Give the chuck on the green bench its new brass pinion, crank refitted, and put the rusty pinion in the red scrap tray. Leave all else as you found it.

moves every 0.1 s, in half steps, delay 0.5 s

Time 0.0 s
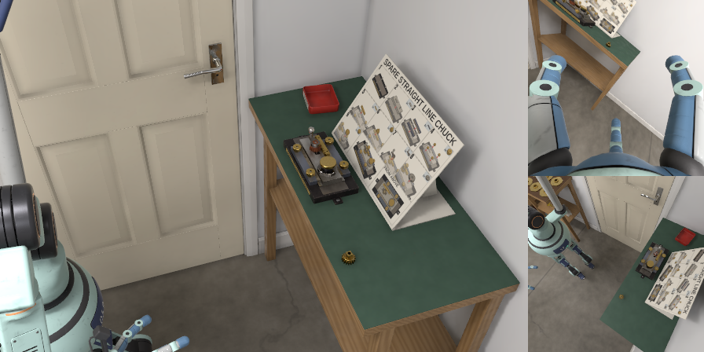C544 R448759390578524558559501419142t500418647i571541647m429541647e398667394

hold
B503501500
B512505500
B524510500
B535515500
B544519500
B551521500
B556523500
B557524500
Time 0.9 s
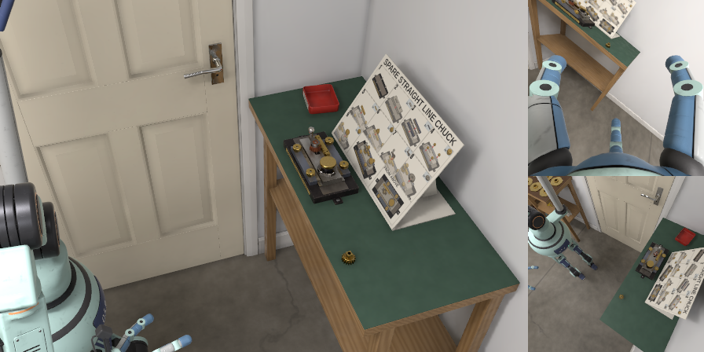C544 R451759392578523558559500419142t500418647i571541647m429541647e400667395

B557524500
B553522500
B548520500
B540517500
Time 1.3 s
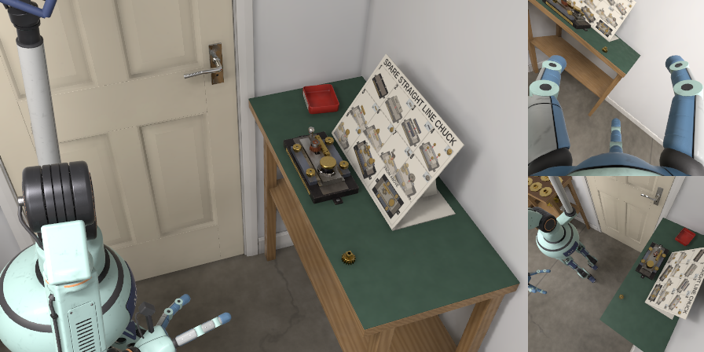C544 R470759404578524558559500419142t500418647i571541647m429541647e417667406

B530513499
B518508499
B507503500
hold
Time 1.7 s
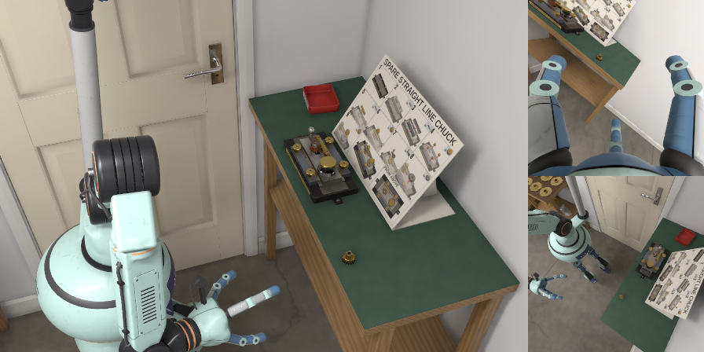C544 R493759418578524558559500419142t500418647i571541647m429541647e440667420

hold
hold
hold
hold
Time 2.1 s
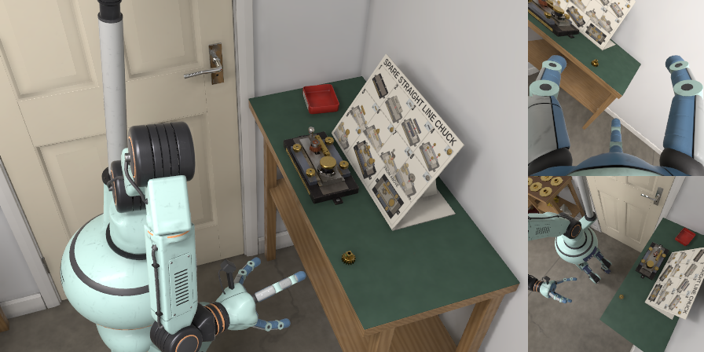C544 R504759425578524557559501419142t500418647i571541647m429541647e453667428

hold
hold
R503500514498496505500t500512500i490494500m510494500
R507502532498490511500
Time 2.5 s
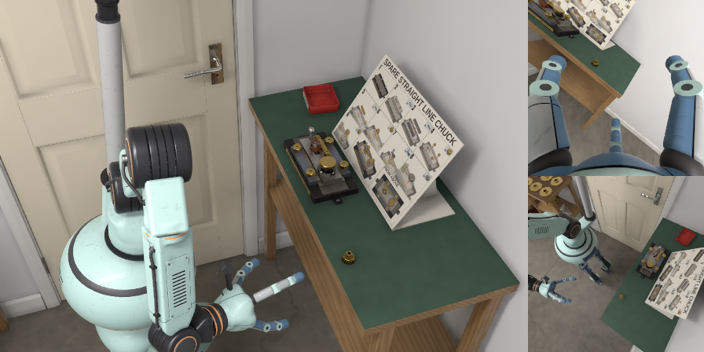C544 R503759425578524558559500419142t500418647i571541647m429541647e453667428

R511504549496484518500t500510499i491495499m509495499
R513506561493480522500t500507499i491495499m509495499
R514506571492478524500t500506500i490495500m510495500
R516506575491476529500t500505500i490494500m510494500
R517504579487476530500t500506500i489494500m511494500
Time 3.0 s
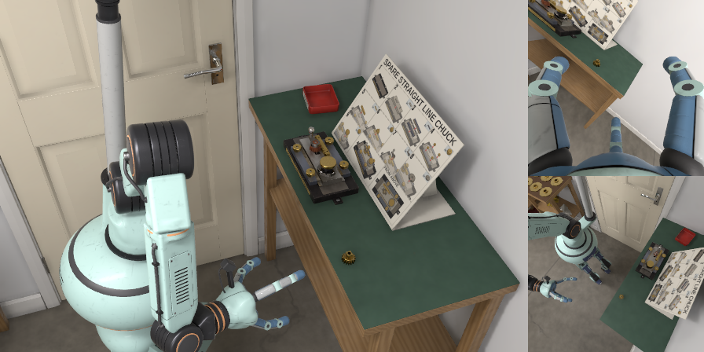C544 R503759427576526559561501421134t500425647i565537647m435537647e453667429

R518504581486478526500t500507500i490494500m510494500
R516506581481480526500t500508500i490494500m510494500
R516506581479480524500t500508500i490494500m510494500
R515506579476480521500t500509500i490494500m510494500
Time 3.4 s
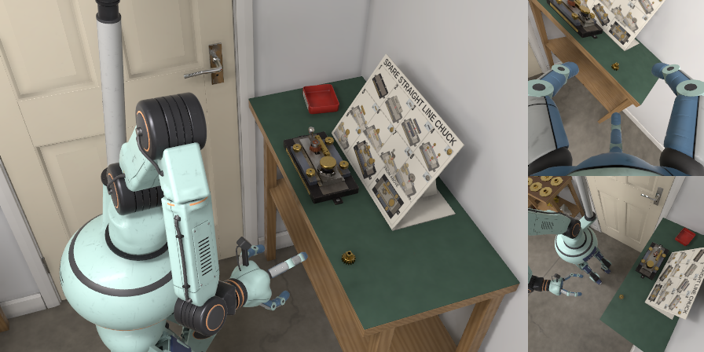C544 R506761441561542568571509431109t500435647i553531647m447531647e458661440

R516506577473482520500t500509500i490494500m510494500
R516504577472484516500t500511500i491495500m509495500
R515506579469486515500t500512500i495497500m504497500
R514506582468486511500t500512500i497498500m503498500
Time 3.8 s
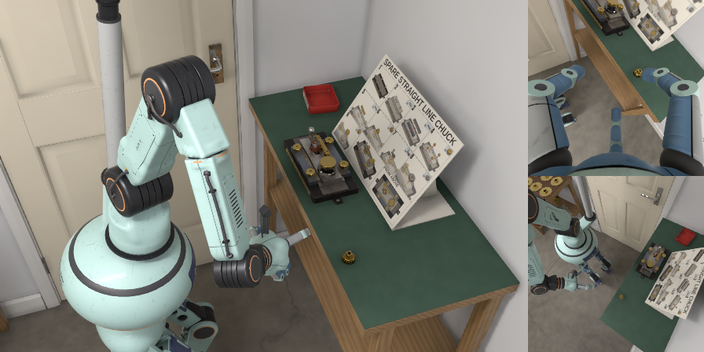C544 R509763460538561569579517441085t500444647i541524647m459524647e460655457

R514506582467486507500t500503500i495497499m505497499
R514506582466486506500t500512496i482490493m519490493
R515508584465486502500t500504499i496498499m504498499
R514508582465488497500t500513496i489494495m511494495
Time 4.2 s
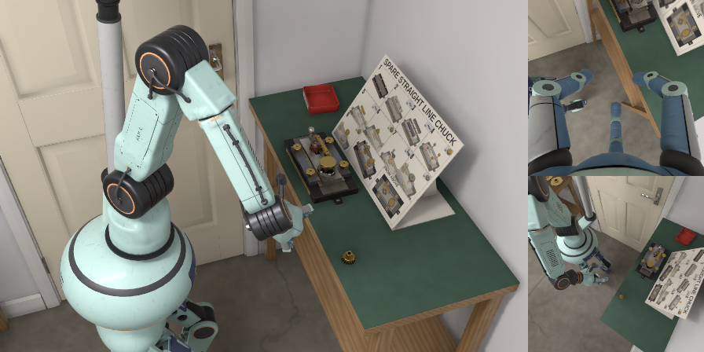C544 R513765477520579559584518449059t500456647i530517647m470517647e457650473

R515506586466488493500t500498502i510506503m490506503
R516506588469488490500i509505503m491505503
R513510591468488488500
R515510597469488483500
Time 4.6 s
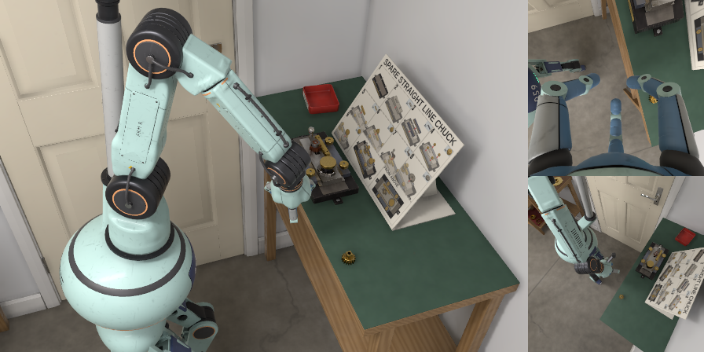C544 R516767495509592537588510454034t500469645i519511644m481511644e451648483

R515510598474488480500
R515512603477486476500
R516512607480484473500
R517512609484482472500
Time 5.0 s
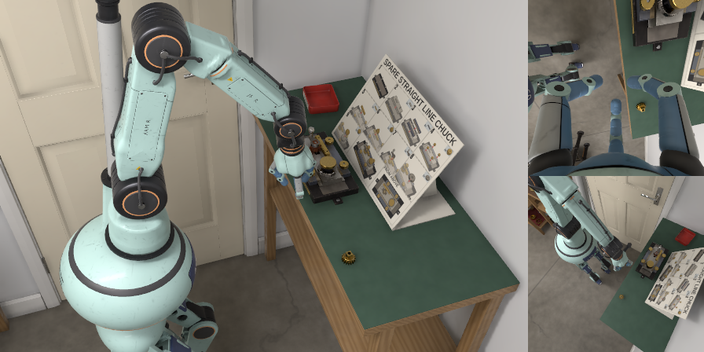C544 R519769513512599512593494463043t500469646i525515646m475515646e450648487

R516514607491482474500
R518514606495482474500
R517512604498480475500
R517512598503480478500
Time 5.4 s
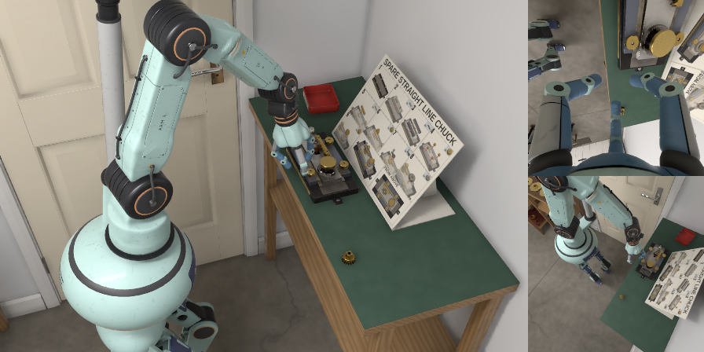C544 R523772535527596494593473476047t500468646i527516646m473516646e457651497

R517512590506482481500
R512510570504486486500
R509508550503488490500
R507504525502494495500
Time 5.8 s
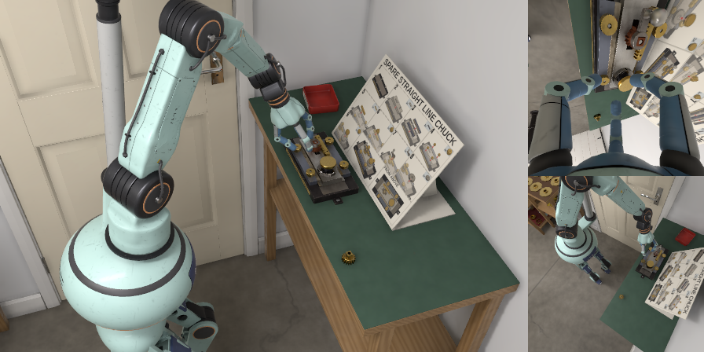C544 R527774559546588492588453492047t500468646i527516646m473516646e462657513

R504500505501498497500
R501500497
hold
hold
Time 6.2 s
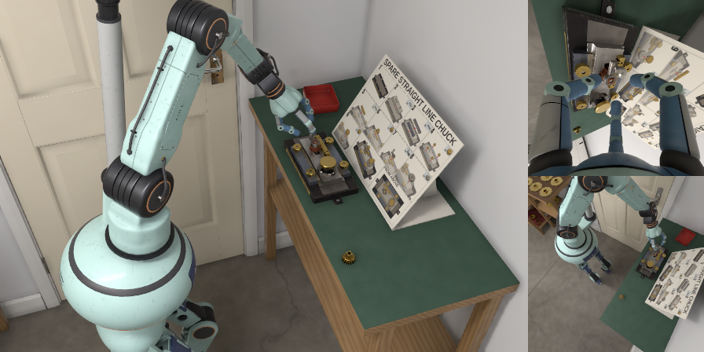C544 R530776578557582500582443501047t500468646i527516646m473516646e464663524

hold
R507512502t500511500i491495500m509495500
R514524504t500503499i496498499m504498499
R517528505t500503500i497498500m503498500
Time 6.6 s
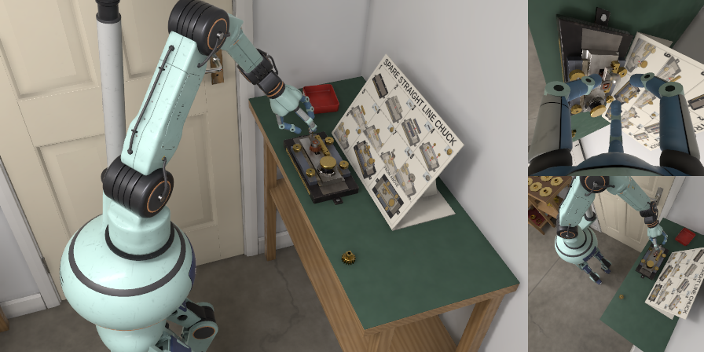C544 R531776580559581501581441502047t500468646i527516646m473516646e465664526

R515524505t500504500i496498500m504498500
R508514504t500504501i497498501m503498501
Rt500504500i496498500m504498500
Rt500503499i496498499m504498499
R499500498t500506498i492495497m508495497
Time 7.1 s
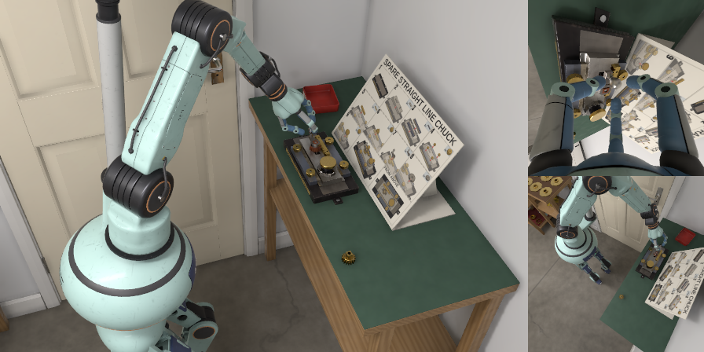C544 R533780580559581501581441502036t500473646i522513646m478513646e466666527

Rt500502499i498499499m502499499
Rt500502501i498499501m502499501
Rt500502502i499499502m501499502
Rt500503501
